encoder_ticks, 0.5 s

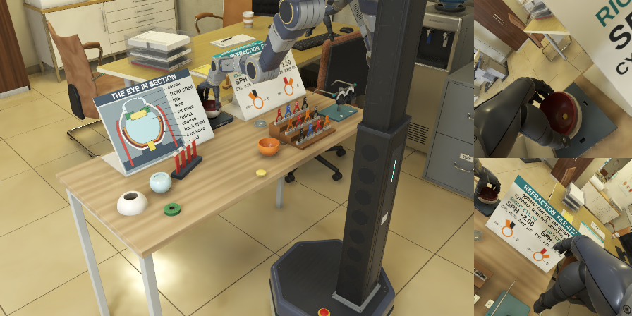R joints 95 23 -57 129 41 -103 -12, 349 -349 348, 0 0 -100, 100 0 0, 96, tips 15 -12 123, 21 106 124, 4 106 125, -13 107 122, -28 104 102. L joints -19 45 1 26 -7 -34 7, 652 10 87, 2 2 -100, -96 26 -1, 86, tips 15 3 125, 21 -98 125, 4 -98 125, -12 -93 121, -28 -94 107. Torso joints 780. Base. Camera -599 1264 891, 56 -64 -52, -76 -65 -2
3134,2310,1405,3519,2511,879,1911,96,15,-12,123,21,106,124,4,106,125,-13,107,122,-28,104,102,1828,2556,2058,2349,1972,1666,2129,86,15,3,125,21,-98,125,4,-98,125,-12,-93,121,-28,-94,107,780,0,0,2048

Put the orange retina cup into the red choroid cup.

3134,2310,1405,3519,2511,879,1911,96,15,-12,123,21,106,124,4,106,125,-13,107,122,-28,104,102,1828,2556,2058,2349,1972,1666,2129,96,15,9,123,21,-105,125,4,-105,125,-12,-104,122,-28,-102,104,780,0,0,2048
